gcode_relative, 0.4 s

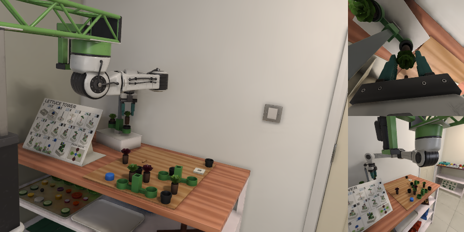R 868 191 213, 0 0 -100, 71 -71 0, 46. Base. Camera -458 -707 570, 89 40 -21, 43 -90 10

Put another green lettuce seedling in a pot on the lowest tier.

G91 G1 X-1.8 Y-0.1 Z-17.1 A0.0 B0.0 C0.0 S45.1
